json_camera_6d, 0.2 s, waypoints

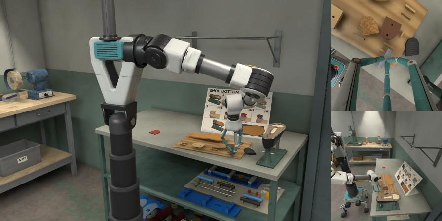R 360 212 1632, 11 86 50, 89 13 -43, 4, tips 0 -14 199, 4 4 199, -4 4 199. Base. Camera 1501, -3 -96 -27
{"arm": {"position": [0.360, 0.212, 1.632], "rotation": [0.436, -0.492, 0.754, 0.893, 0.130, -0.431], "gripper": 0.004, "thumb": [0.000, -0.014, 0.199], "index": [0.004, 0.004, 0.199], "middle": [-0.004, 0.004, 0.199]}, "base": [0.000, 0.000, 0.000]}

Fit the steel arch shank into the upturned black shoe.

{"arm": {"position": [0.360, 0.202, 1.629], "rotation": [0.436, -0.492, 0.754, 0.893, 0.131, -0.431], "gripper": 0.005, "thumb": [0.000, -0.003, 0.195], "index": [-0.010, -0.005, 0.192], "middle": [0.010, -0.006, 0.192]}, "base": [0.000, 0.000, 0.000]}
